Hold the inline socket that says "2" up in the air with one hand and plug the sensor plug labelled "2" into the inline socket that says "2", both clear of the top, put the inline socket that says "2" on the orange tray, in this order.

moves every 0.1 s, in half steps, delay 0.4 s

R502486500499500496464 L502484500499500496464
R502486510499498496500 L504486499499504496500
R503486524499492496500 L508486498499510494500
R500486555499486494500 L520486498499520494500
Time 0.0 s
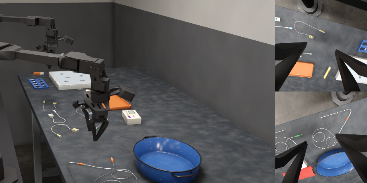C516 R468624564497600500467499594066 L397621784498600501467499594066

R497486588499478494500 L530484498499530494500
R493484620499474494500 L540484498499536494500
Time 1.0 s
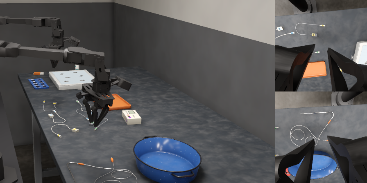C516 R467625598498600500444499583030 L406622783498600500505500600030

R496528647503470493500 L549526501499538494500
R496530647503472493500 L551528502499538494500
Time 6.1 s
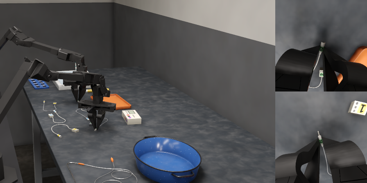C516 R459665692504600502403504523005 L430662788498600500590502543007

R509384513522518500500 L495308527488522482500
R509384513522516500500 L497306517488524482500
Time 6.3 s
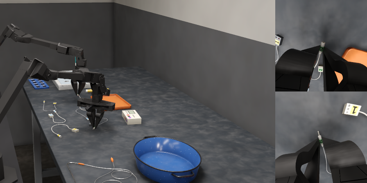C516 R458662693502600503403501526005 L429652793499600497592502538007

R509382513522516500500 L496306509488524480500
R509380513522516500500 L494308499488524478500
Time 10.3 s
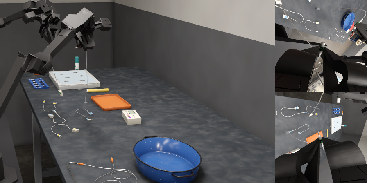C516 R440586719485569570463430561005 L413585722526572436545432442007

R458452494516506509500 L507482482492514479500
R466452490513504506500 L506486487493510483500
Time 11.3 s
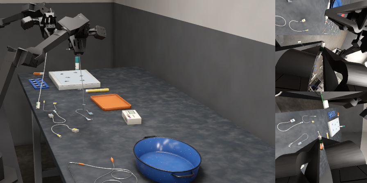C516 R432589721478565573478424561005 L414582714529562427520421441007

L498484502
hold
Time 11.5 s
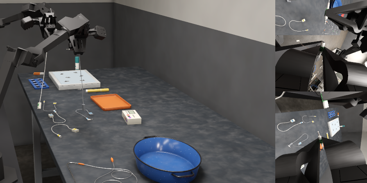C516 R432589721478565573478424561005 L414582714529562427520421441007

hold
hold
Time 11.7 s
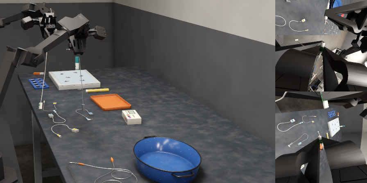C516 R432589721478565573479424561005 L415582714529562427520421441007

hold
hold
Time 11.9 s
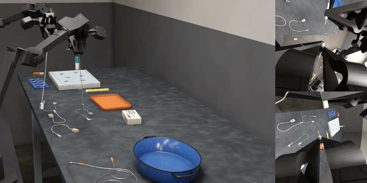C516 R432589721478565573479424561005 L415582714529562427520421441007

hold
hold
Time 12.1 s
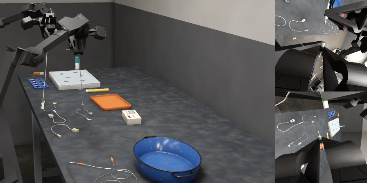C516 R432589721478565573479424561005 L415582714529562427520421441007

hold
hold
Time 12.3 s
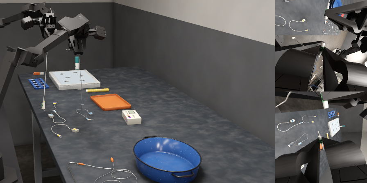C516 R432589721478565573479424561005 L415582714529562427520421441007

hold
hold
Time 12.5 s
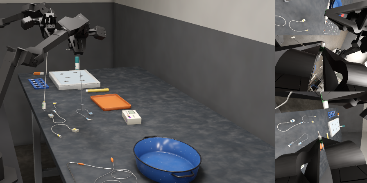C516 R432589721478565573479424561005 L415582714529562427520421441007

hold
hold
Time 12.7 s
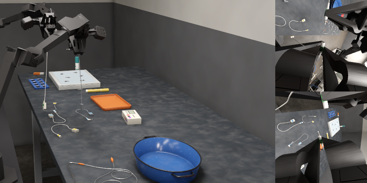C516 R432589721478565573479424561005 L415582714529562427520421441007

hold
hold
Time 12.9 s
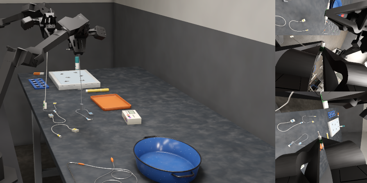C516 R432589721478565573479424561005 L415582714529562427520421441007

hold
hold
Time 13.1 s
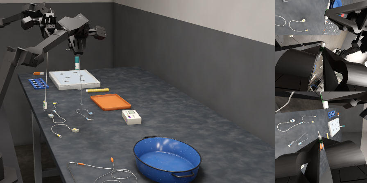C516 R432589721478565573479424561005 L415582714529562427520421441007

hold
hold
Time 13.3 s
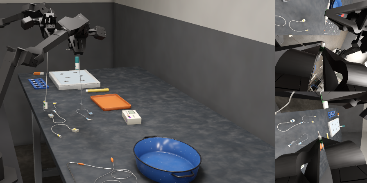C516 R432589721478565573479424561005 L415583714529562427520421441007

hold
hold
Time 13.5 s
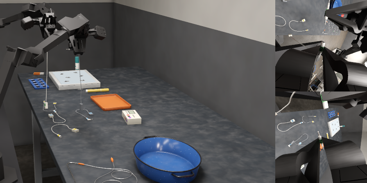C516 R432589721478565573479424561005 L415583714529562427520421441007

hold
hold
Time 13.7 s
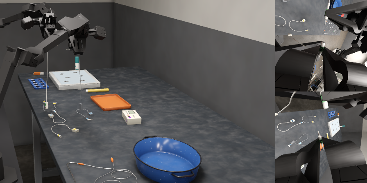C516 R432589721478565573479424561005 L415583714529562427520421441007

hold
hold
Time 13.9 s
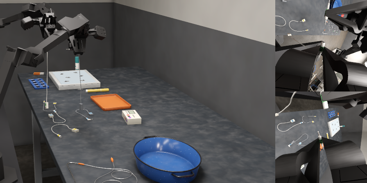C516 R432589721478565573479424561005 L415583714529562427520421441007

hold
hold
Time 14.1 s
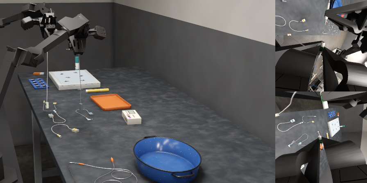C516 R432589721478565573479424561005 L415583714529562427520421441007

hold
hold
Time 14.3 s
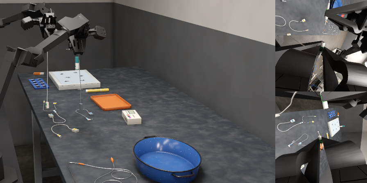C516 R432589721478565573479424561005 L415583714529562427520421441007

hold
hold
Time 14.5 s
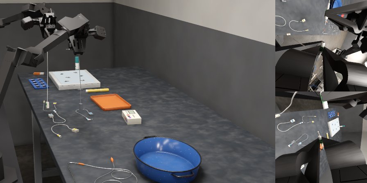C516 R432589721478565573479424561005 L415583714529562427520421441007

hold
hold
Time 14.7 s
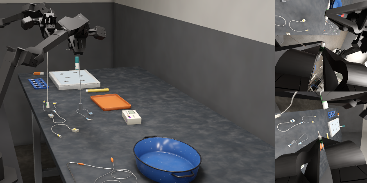C516 R432589721478565573479424561005 L415583714529562427520421441007

hold
hold
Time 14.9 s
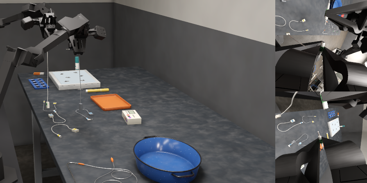C516 R432589721478565573479424561005 L415583714529562427520421441007

hold
hold
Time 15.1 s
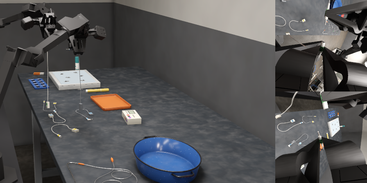C516 R432589721478565573479424561005 L415583714529562427520421441007

hold
hold
